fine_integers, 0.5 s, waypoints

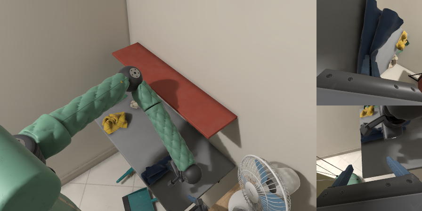R 536 -37 73, -5 85 -53, 100 6 0, 99. L 617 163 49, -4 73 -68, -4 68 73, 2. Base. Camera 208 -330 1164, 39 57 -72, 82 -57 0
53597,-3680,7300,-15476,-16452,-8579,9883,61669,16292,4893,851,-28597,-12407,244,0,0,0

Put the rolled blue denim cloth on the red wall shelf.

53594,-3683,7304,-15483,-16462,-8574,9883,61680,16293,4893,857,-28609,-12395,2044,-3,3,1
